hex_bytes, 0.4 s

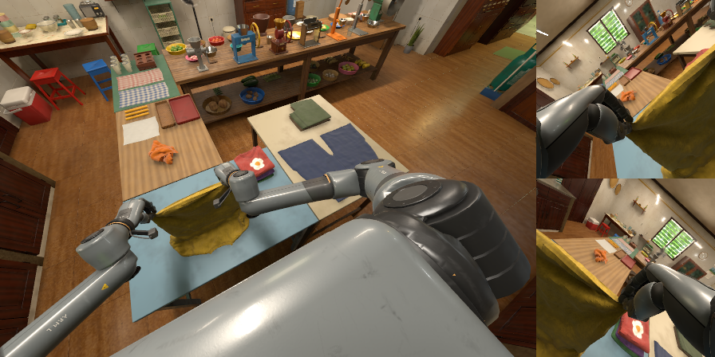R -167 588 373, -14 97 20, -57 -25 79, 0, tips 15 51 118, 24 53 123, 6 59 124, -13 52 121. L -410 592 241, -7 97 23, 32 24 -92, 0, tips 16 -43 122, 24 -56 125, 6 -57 125, -13 -50 121. Base. Camera 912, 0 83 55, 100 0 0

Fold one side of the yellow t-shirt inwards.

82A69D7A8800800800FFF80080080080080080080080080080080080083195C7AE800800800FFF800800800800800800800800800800800800977800801
